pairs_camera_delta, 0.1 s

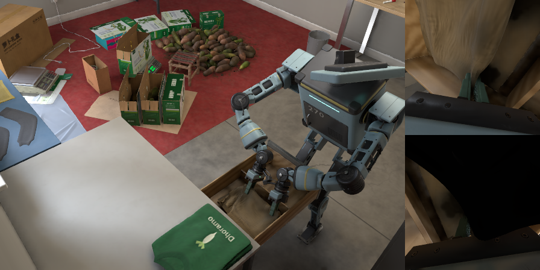R 238 293 1888, -36 88 32, -66 0 -75, 12. L 348 385 1793, -26 94 24, 65 -2 76, 9. Base. Camera 1558, 2 -74 -68

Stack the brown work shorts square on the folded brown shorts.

R: position x=+6 y=+3 z=+10 rotation rx=+0.6 ry=+0.6 rz=-0.7 grip=-5 | L: position x=+6 y=+3 z=+10 rotation rx=+0.7 ry=+0.3 rz=-1.0 grip=-4
